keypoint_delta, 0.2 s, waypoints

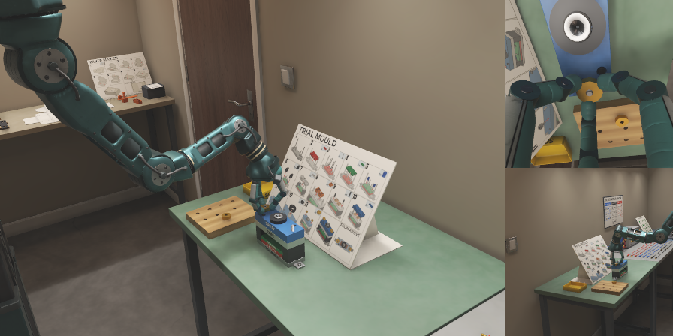R -6 630 1186, -1 100 0, -99 -1 13, 22, tips 0 -18 151, 17 10 151, -18 11 152. Base. Camera 746, -3 39 92, 100 7 0

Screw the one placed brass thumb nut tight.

R500499502484499496516500503t500520489i474485484m528484482 B500500501
